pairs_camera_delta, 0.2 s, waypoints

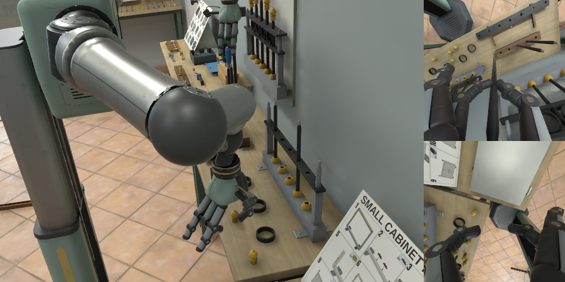R 43 194 934, 8 87 48, -83 32 -45, 44, tips 0 -32 129, 23 96 135, 0 30 131, -23 102 129. L 74 -343 1459, 9 87 48, 29 -49 82, 3, tips 0 11 144, 23 -77 146, 0 -10 146, -23 -78 145. Base. Camera 1618, -8 -87 -48

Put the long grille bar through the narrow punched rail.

R: position x=+0 y=+0 z=+0 rotation rx=+0.1 ry=+0.0 rz=+0.0 grip=+1 thumb thumb_x=+0 thumb_y=+0 thumb_z=+0 index index_x=+0 index_y=+4 index_z=-4 middle middle_x=+0 middle_y=+1 middle_z=+0 ring ring_x=+0 ring_y=+0 ring_z=+1 | L: position x=+12 y=+22 z=-47 rotation rx=-0.9 ry=-4.7 rz=-2.6 grip=-3 thumb thumb_x=+0 thumb_y=-27 thumb_z=-17 index index_x=+0 index_y=-1 index_z=-1 middle middle_x=+0 middle_y=+42 middle_z=-30 ring ring_x=+0 ring_y=+0 ring_z=+0 | base forward=+0 left=+0 turn_left=+0.0
